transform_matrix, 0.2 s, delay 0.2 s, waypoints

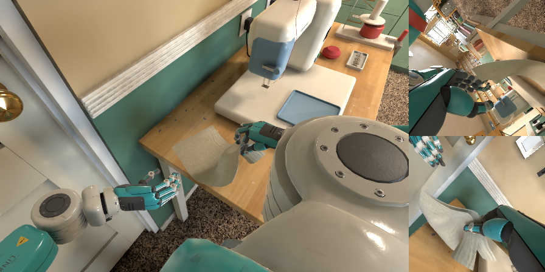R 151 -308 899, 36 9 -93, 93 -5 36, 4, tips 16 27 83, 11 35 83, 3 49 83, -8 57 80, -18 62 71. L 240 -168 899, 14 -96 -26, 99 14 0, 30, tips 10 -11 82, 14 -51 83, 3 -51 83, -8 -51 80, -18 -53 72. Head -55 52. Camera 79 -64 1253, 35 -50 -79, -82 -57 0
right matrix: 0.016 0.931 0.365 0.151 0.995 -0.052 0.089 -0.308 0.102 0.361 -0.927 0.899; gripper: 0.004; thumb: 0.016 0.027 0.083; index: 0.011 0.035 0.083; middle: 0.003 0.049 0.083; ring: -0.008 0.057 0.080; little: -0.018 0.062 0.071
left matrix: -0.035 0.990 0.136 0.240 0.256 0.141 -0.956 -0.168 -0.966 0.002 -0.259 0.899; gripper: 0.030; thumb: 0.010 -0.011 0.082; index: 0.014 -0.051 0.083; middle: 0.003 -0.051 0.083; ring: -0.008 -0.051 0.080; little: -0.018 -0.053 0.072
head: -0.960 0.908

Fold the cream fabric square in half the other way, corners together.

right matrix: 0.009 0.928 0.372 0.152 0.994 -0.050 0.100 -0.306 0.111 0.369 -0.923 0.901; gripper: 0.000; thumb: 0.012 0.047 0.075; index: 0.013 0.023 0.078
left matrix: -0.034 0.990 0.139 0.240 0.253 0.143 -0.957 -0.169 -0.967 0.003 -0.255 0.899; gripper: 0.031; index: 0.013 -0.051 0.083; ring: -0.009 -0.051 0.081
head: -0.962 0.905
